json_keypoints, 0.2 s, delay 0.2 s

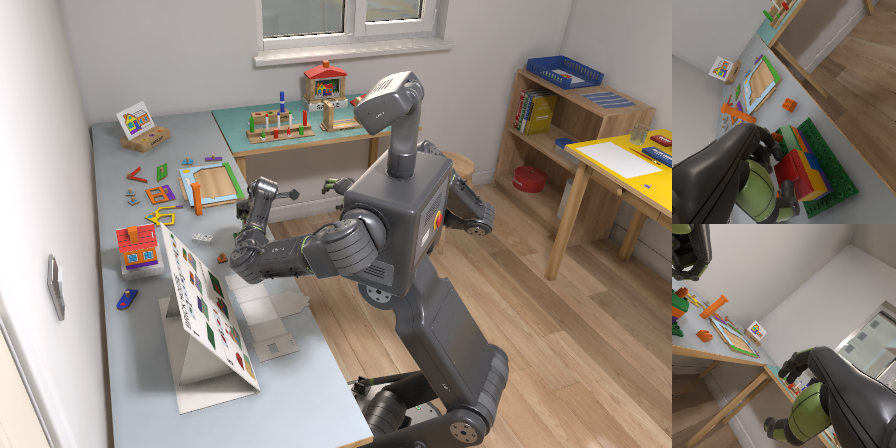R 378 -382 110, 64 -30 -71, 73 -6 68, 55, tips 15 12 124, 24 81 125, 6 81 125, -10 40 66, -22 39 60. L 530 -122 87, 9 15 -98, -76 65 3, 16, tips 16 -25 108, 17 -67 108, 6 -44 66, -10 -42 59, -21 -41 53. Base. Camera -340 1080 1109, 36 -75 -56, -89 -45 3
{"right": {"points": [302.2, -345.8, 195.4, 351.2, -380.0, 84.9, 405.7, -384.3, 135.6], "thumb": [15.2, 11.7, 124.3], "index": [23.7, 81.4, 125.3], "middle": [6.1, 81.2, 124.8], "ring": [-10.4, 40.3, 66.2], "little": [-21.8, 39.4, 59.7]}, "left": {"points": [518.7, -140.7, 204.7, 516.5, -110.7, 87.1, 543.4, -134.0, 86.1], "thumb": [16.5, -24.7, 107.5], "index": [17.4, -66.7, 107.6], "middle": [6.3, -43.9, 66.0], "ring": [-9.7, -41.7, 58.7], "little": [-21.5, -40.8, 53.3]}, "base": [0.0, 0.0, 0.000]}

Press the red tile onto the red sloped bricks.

{"right": {"points": [302.2, -345.6, 195.3, 351.1, -379.8, 84.6, 406.0, -384.2, 135.7], "thumb": [15.3, 11.8, 124.3], "index": [23.6, 81.5, 125.3], "ring": [-10.5, 40.3, 65.4], "little": [-21.5, 39.4, 59.7]}, "left": {"points": [520.0, -142.1, 202.9, 522.3, -115.1, 85.5, 538.3, -128.7, 84.6], "thumb": [16.6, -26.9, 106.3], "index": [17.9, -62.9, 106.5], "middle": [6.6, -44.3, 67.3], "ring": [-9.8, -41.7, 58.8], "little": [-21.2, -40.8, 53.6]}, "base": [0.0, -0.3, 0.000]}
